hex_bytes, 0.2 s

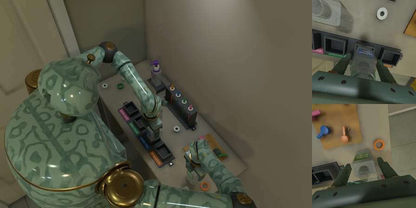R 160 1114 423, 0 100 1, 55 0 -83, 73. L -26 1107 624, 0 100 0, 56 0 -83, 71. Base. Camera 2025, 0 82 57, 100 1 0

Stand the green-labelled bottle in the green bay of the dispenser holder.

7F77FF7FF8008177FE8BA8008008008008008005BA800800800
